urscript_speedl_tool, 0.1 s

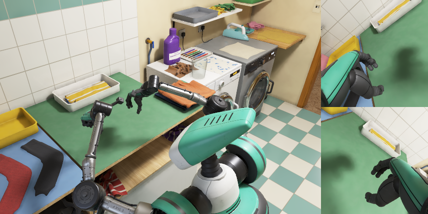R -134 766 1136, -10 99 3, -70 -9 71, 48, tips 15 15 124, 24 78 125, 6 78 125, -10 40 66, -22 39 59. L -295 764 971, -3 99 11, 70 10 -71, 47, tips 15 -16 125, 24 -78 125, 6 -79 125, -10 -41 66, -21 -39 60. Base. Camera 1791, 0 55 83, 100 0 0

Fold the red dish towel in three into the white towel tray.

speedl(in_tool([0.038, -0.174, 0.043, -0.11, -0.08, 0.02]), a=5) # right
rq_move(128) # right
set_thumb([0.000, 0.000, 0.000]) # right
set_index([0.000, 0.000, 0.000]) # right
set_middle([0.000, 0.000, 0.000]) # right
set_ring([0.000, 0.000, 0.000]) # right
set_little([0.000, 0.000, 0.000]) # right
speedl(in_tool([-0.037, 0.181, 0.040, 0.15, 0.06, 0.06]), a=5) # left
rq_move(128) # left
set_thumb([0.000, 0.000, 0.000]) # left
set_index([0.000, 0.000, 0.000]) # left
set_middle([0.000, 0.000, 0.000]) # left
set_ring([0.000, 0.000, 0.000]) # left
set_little([0.000, 0.000, 0.000]) # left
set_base([0.000, 0.000, 0.00])
